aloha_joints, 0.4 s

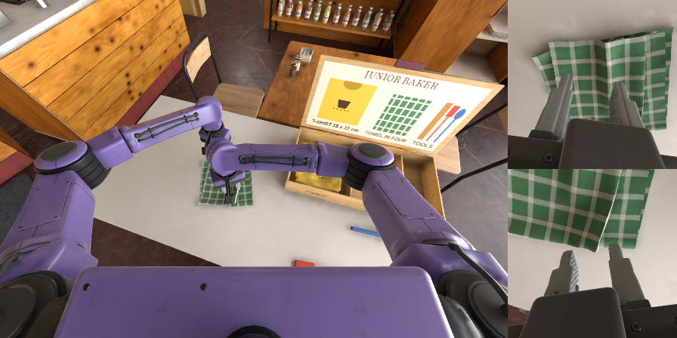R joints 70 7 88 93 -80 -104 100, 399 79 108, 4 1 -100, 32 -95 0, 34. L joints 74 32 91 83 -73 -97 63, 548 131 107, 0 0 -100, -32 -95 0, 40. Torso joints 791. Base. Head 0 60. Camera 117 0 730, 50 0 -87, 0 -100 0
[1.296, 0.554, 1.580, 1.447, -1.280, -1.685, 1.093, 0.42, 1.216, 0.129, 1.541, 1.623, -1.392, -1.818, 1.753, 0.37, 0.791, 0.000, 0.000, 0.000, -0.001, 1.052]

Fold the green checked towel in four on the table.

[1.272, 0.638, 1.617, 1.502, -1.277, -1.714, 0.774, 0.99, 1.212, 0.238, 1.569, 1.664, -1.363, -1.830, 1.394, 0.95, 0.791, 0.000, 0.000, 0.000, -0.001, 1.049]
